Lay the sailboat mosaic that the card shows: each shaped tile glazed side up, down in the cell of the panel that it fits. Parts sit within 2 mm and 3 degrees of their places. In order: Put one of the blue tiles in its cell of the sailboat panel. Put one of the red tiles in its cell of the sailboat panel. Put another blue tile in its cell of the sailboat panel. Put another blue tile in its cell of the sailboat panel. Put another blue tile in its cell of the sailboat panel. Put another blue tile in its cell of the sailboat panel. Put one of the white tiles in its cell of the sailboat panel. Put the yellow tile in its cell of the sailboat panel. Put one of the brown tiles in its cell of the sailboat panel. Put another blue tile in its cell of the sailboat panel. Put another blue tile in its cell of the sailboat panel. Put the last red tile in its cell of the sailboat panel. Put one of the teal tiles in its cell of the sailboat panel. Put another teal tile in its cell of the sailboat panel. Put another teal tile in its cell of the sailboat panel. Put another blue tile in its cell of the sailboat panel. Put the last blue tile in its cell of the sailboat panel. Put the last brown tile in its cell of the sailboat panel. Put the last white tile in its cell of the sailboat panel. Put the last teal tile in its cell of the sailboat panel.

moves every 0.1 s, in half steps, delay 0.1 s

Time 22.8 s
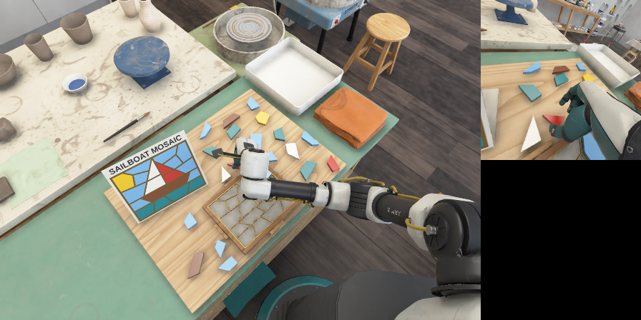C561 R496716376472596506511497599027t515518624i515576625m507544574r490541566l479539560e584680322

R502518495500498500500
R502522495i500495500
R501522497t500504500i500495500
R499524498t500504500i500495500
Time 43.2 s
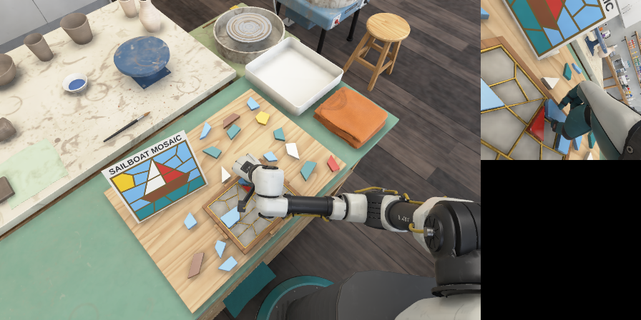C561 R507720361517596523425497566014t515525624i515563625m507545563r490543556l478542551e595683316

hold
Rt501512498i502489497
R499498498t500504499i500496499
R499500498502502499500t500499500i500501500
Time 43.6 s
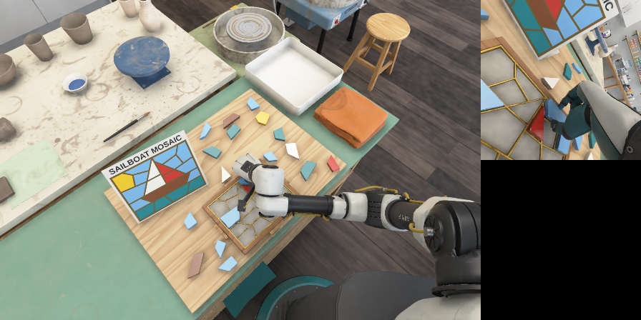C561 R507720361517596523425498566014t515525624i515563625m507545563r490543556l478542551e595683317

Rt500497500i500503500
R499496498500500500500t500495500i500505500
R500490500t500485500i500518500m500501503r500498504l500498504
R500482500t500490500i500516500m500498507l500499503
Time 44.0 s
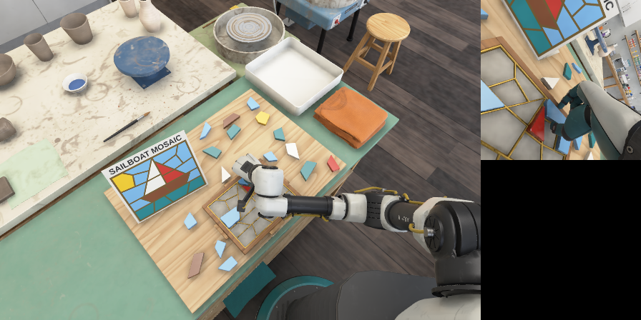C561 R507720361517596523425498567020t515521625i515568625m507545563r490543556l478542551e595683316

R499476498i500510500m500498508r500498507l501498506
R503472501500502500500m500499507l500499503
R516476517500514500500m500501505r500500504l500500503
R534484538500526500500r500500502l500500502
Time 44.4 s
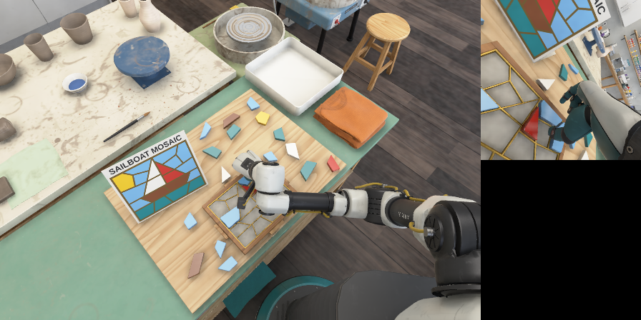C561 R507716361517596523426497568035t515512624i515581626m507543572r490540563l478540556e595682319

R554494560502538499500r500500502
R566498572501546497500r500500502
R563500571499546498500l500500501
R551498559500540500500
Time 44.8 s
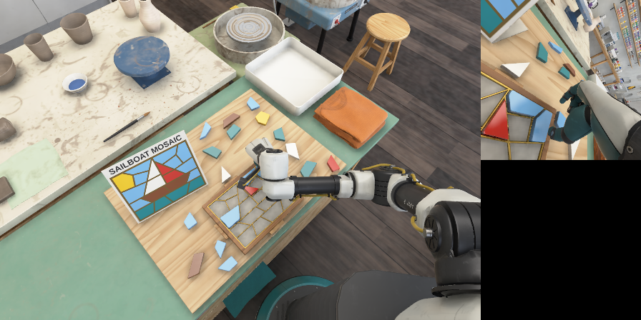C561 R519715374524596517449498586036t515512624i515581626m507544574r490541565l478540558e599674329

R538500543502530499500
R527498528502520499500
R514496512l501499501
R503496503
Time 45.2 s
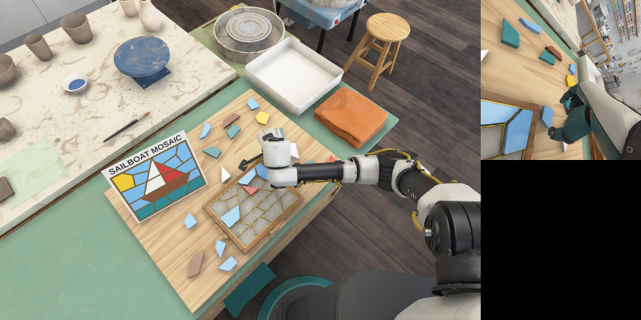C561 R527715383526596512466497594036t515512624i515581626m507544574r490541566l478540559e602667337

hold
hold
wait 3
R498500496
R498500496500502500500
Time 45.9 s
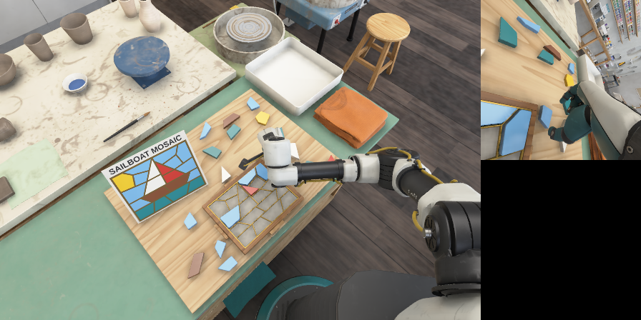C561 R527715383526596512466497594036t515512624i515581626m507544574r490541566l479539560e602666338

hold
hold
R498516496t500505500i500495500
R498536496
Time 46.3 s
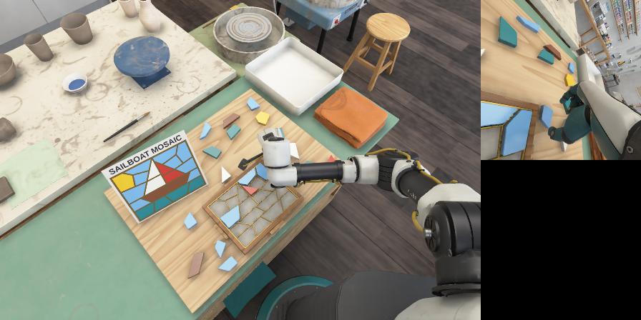C561 R527716383526596512467497594035t515512624i515581626m507544574r490541566l479539560e602667337

R498538496t500505500i500495500
R499528498t500504500i500494500
R499518498502498499500t500504500i500494500
R499508498t500504500i500494500
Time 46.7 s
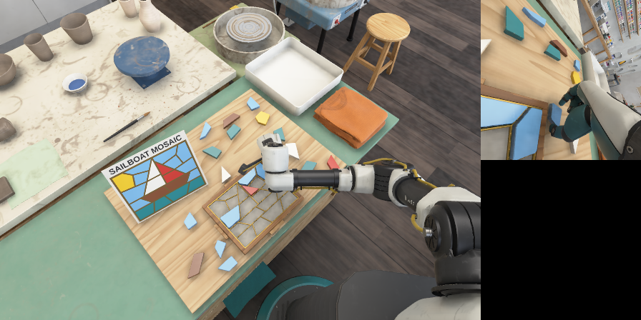C561 R527724383527596512467498594026t515518625i515574626m507544574r490541566l479539560e600672332

R499502498500500500500t500504500i500494500
R499498498t500505500i500494500
Rt500501500i500498500
Rt500506499i501493498m500500499l500500499
Rt501511498i502488497m500500497r500500497l500500498
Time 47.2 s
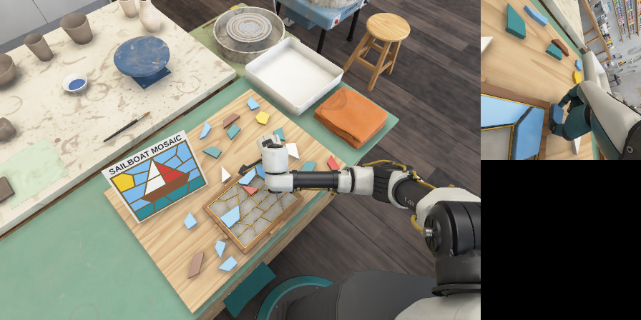C561 R527724383527596512467498594021t515521625i515569626m507544574r490541566l479539560e600673331

R499494498t501515496i502484495l501500497
R499486498i502486496m500500497r500500497
R499474498t501516497i502485496m500500497r500500497l501501497
R499464498m500500497
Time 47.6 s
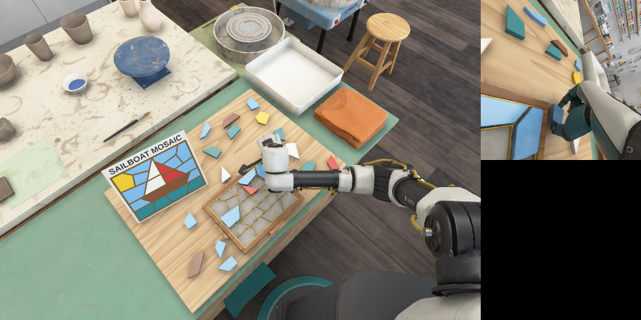C561 R527723383527596512467498594019t515522624i515567625m507544571r490540563l479539557e600672332

R496460495500496500500t501516497m500500497r500500497l500500498
R485466480500480500500m500500497r500500497l500500498
R470476461499462498500
R452486440500442500500m500500497r500501497l500501498
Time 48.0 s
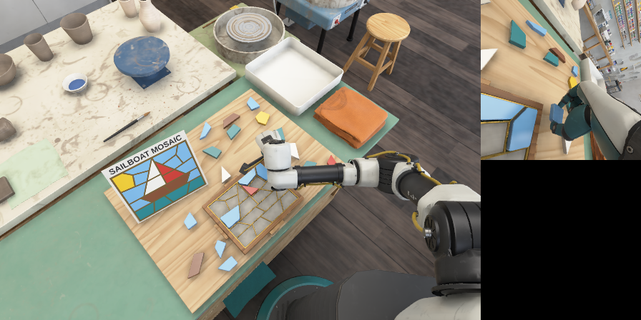C561 R525716380525596514458498591019t515522625i516568625m507544567r491540559l479540554e602668336

R444494426500428500500
R442496420500422500500m500500497r499501498l500501498
R442496420500422500500
R445498421498424501500
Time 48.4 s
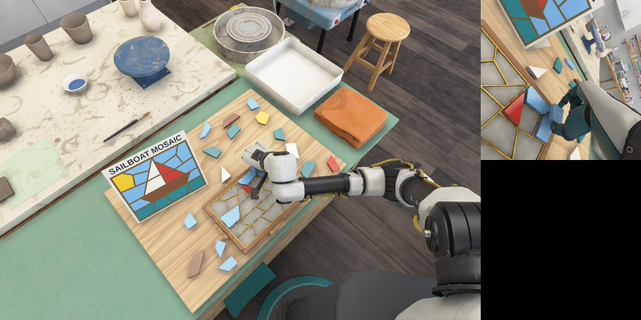C561 R513715366516595526418498558019t515522625i516568625m507544564r490541557l479541552e605671332

R446498421498426501500t502516496m500501499r500502499l500501499
R449498422498426501500
R449496422499426503500
R456496434499436503500
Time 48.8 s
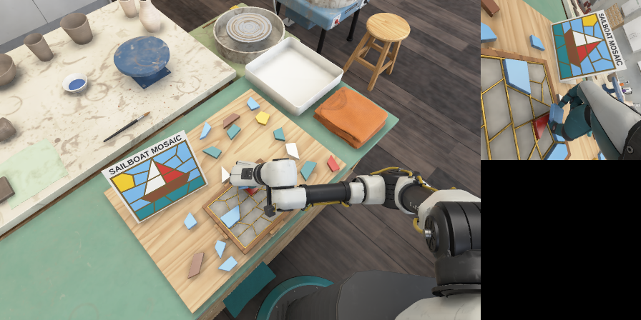C561 R502715350501595530400498508019t515522624i516568625m507545562r490543556l478542551e605674327

R465498443498446501500
R475502456498460501500
R483506470498474501500
R491510484500486500500
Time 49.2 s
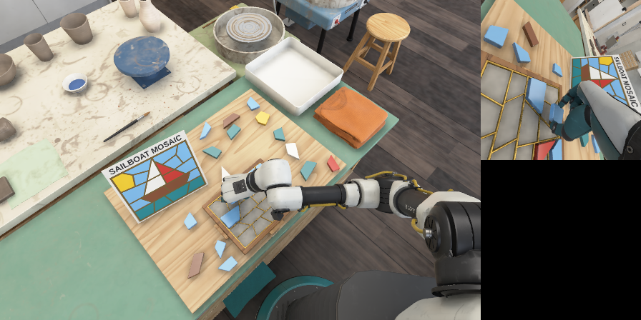C561 R495715339489595528404497473019t516522624i516568625m507545562r490543556l478542550e601677325

R497512493
R499508498
hold
hold
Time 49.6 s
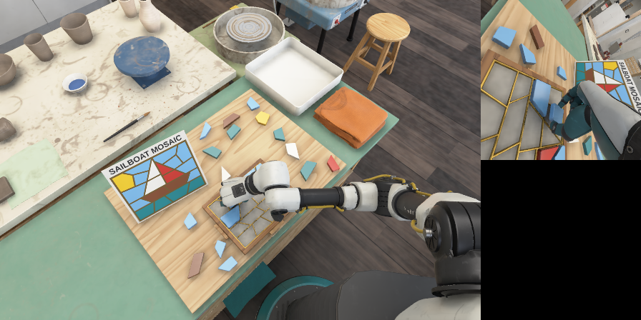C561 R494718338488595528405498469019t516522624i516568625m507545562r490543556l478542550e600678323

hold
R498508496
R498518496499502498500
R498514496
hold
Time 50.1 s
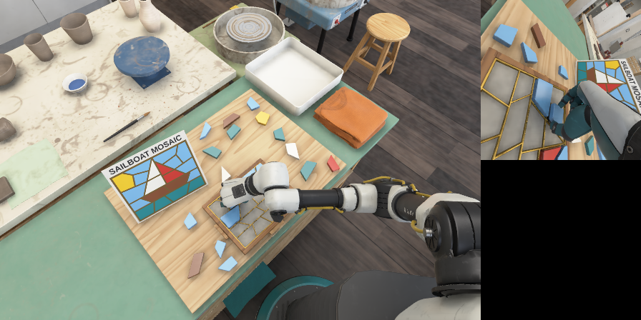C561 R494720338489596527405498469019t516522624i516568625m507545562r490543556l478542550e600679322

hold
hold
R499498498t501508499i501492499
Rt500501500i500499500
Rt500498500i500502500
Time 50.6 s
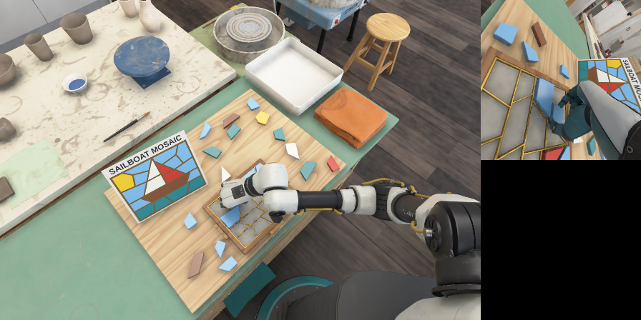C561 R494721338489596527405498470020t516522624i516568626m507545562r490543556l478542550e600680321

Rt500496500i500504500
R499490498t500490500i500511500m500499503r500499502l500499501
R499482498t500490500i500512500m500499506r500497503l501498505
R499474498t500494500i500508500r500499505l500499504
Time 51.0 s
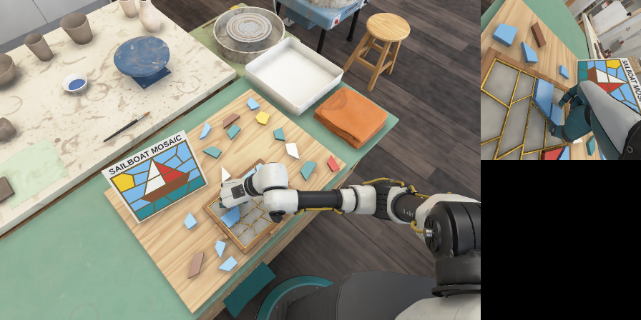C561 R494720338489596527405498470030t516515625i515576626m507544564r490542557l478541551e600679321

R497472497500502500500m499500506r500499503l501498504
R477476492495516498500t500501500m499500506r500501505l500499504
R452482486488534498500r500499505l501499504
R428490474482552499500m500500503r500499505
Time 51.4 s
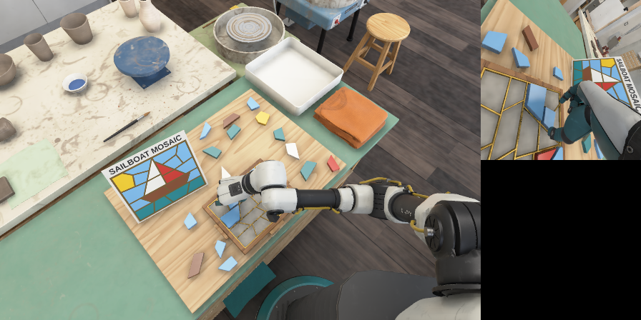C561 R491715337492596525403498477036t515512625i515581626m506544572r490541562l478539557e597680322

R412496468480564498500
R405500462478568501500l500500501
R408500459480566504500
R420500460483558505500
